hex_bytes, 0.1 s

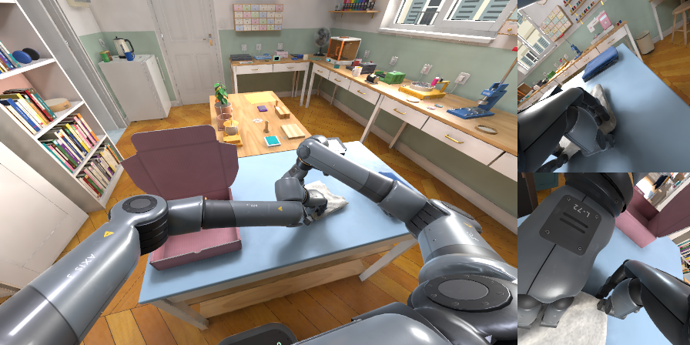R 152 547 460, 28 96 7, -93 29 -23, 0, tips 13 39 123, 24 51 125, 6 45 63, -14 43 56. L 206 555 368, 12 99 4, -87 12 -47, 26, tips 17 -25 123, 25 -67 125, 6 -68 124, -14 -68 121. Base. Head -14 43. Camera 578, 0 68 73, 100 0 0

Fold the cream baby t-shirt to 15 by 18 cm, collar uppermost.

800800800800800800FFF8008008008008008008008008008008008008037F98098037FE7F7CFF8017E58007FE814806800811800802812800800800800800800
